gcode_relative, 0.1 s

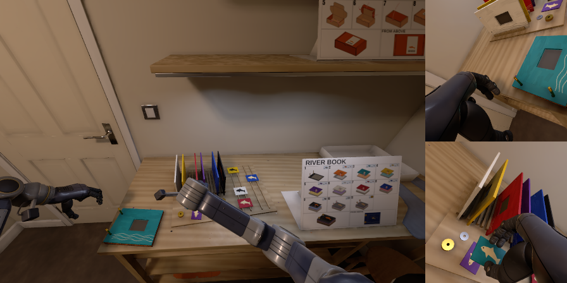R 491 24 111, 0 0 -100, 100 -7 0, 29, tips 15 25 124, 24 68 125, 7 71 125, -10 42 56, -22 41 51. L 504 439 117, 0 -1 -100, -71 70 -1, 63, tips 15 -7 124, 24 -86 125, 6 -86 125, -10 -41 66, -21 -39 60. Base. Camera 121 -8 664, 82 -9 -57, -11 -99 0

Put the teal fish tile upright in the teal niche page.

T1 G91 G1 X-1.9 Y23.2 Z-0.9 A-0.2 B0.1 C-0.5 S14.9
